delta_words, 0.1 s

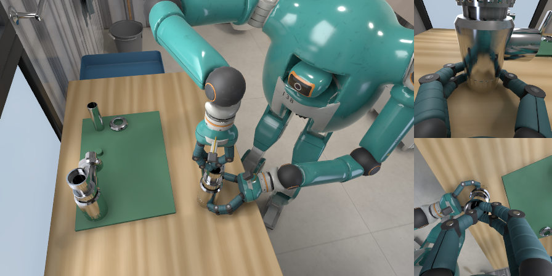R 52 552 371, -2 100 -4, -99 -2 11, 0, tips 0 -8 146, 12 2 142, -12 -2 142. L 65 723 376, -95 26 -16, -16 0 99, 54, tips 0 35 145, 12 -36 146, -12 -35 146. Base. Camera 1508, 6 77 63, 100 -7 0

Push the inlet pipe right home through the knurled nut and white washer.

R left 1 down 1 near 2 open 1t500498499i500508506m500512505 L left 1 down 1 near 2 close 15t500462486i500531491m500531491 B500500500
